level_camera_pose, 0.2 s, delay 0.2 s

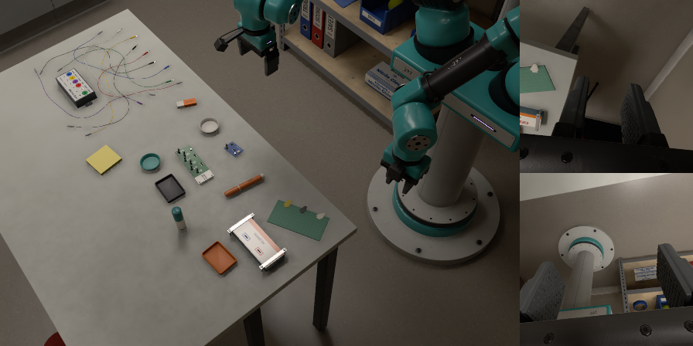R -54 1003 1075, 0 100 0, -64 0 77, 94. L 278 1090 736, 0 100 -1, 75 -1 -66, 35. Camera 1280, -4 82 58, 100 5 0
R487751519500600500436500577094 L570773434500600499575499434035

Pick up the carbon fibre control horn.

L548785437499600497587500450015
